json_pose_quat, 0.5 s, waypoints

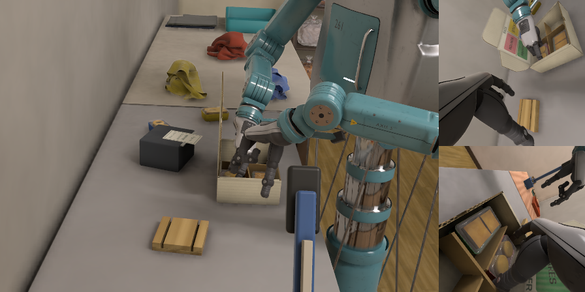R 392 -6 41, 34 -7 -94, 36 93 7, 58, tips 13 -5 124, 21 92 126, 6 45 62. L 449 209 152, 35 2 -93, -34 93 -11, 59, tips 14 7 124, 21 -88 126, 6 -45 62. Base. Camera 842 1071 641, -33 -85 -41, -94 34 5
{"right": {"position": [0.392, -0.006, 0.041], "rotation": [0.178, 0.189, 0.966, 0.000], "gripper": 0.058, "thumb": [0.013, -0.005, 0.124], "index": [0.021, 0.092, 0.126], "middle": [0.006, 0.045, 0.062]}, "left": {"position": [0.449, 0.209, 0.152], "rotation": [0.179, -0.182, 0.967, -0.021], "gripper": 0.059, "thumb": [0.014, 0.007, 0.124], "index": [0.021, -0.088, 0.126], "middle": [0.006, -0.045, 0.062]}, "base": [0.000, 0.000, 0.000]}

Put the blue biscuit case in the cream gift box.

{"right": {"position": [0.392, -0.006, 0.057], "rotation": [0.181, 0.193, 0.964, 0.024], "gripper": 0.057, "thumb": [0.013, -0.004, 0.124], "index": [0.020, 0.091, 0.125]}, "left": {"gripper": 0.060, "index": [0.021, -0.088, 0.125], "middle": [0.006, -0.045, 0.063]}}
